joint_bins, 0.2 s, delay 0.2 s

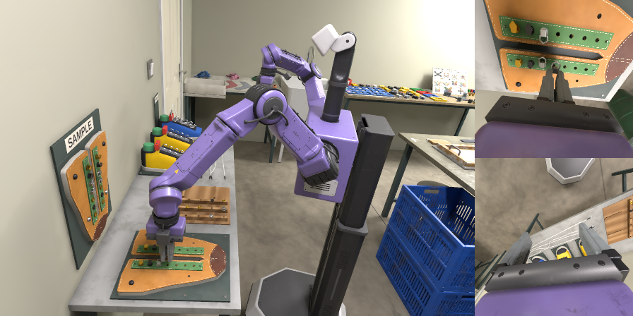R joints 155 62 68 122 3 -133 109, 325 -224 318, 0 0 -100, 0 100 0, 94. L joints 145 19 -33 95 21 -53 75, 441 530 63, 0 0 -100, -97 -22 0, 9. Torso joints 718. Base. Camera 141 1113 707, 19 -87 -45, -97 -25 8

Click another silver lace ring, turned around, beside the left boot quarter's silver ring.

128 128 128 128 128 128 128 255 127 129 129 127 128 129 128 0 128 128 128 128
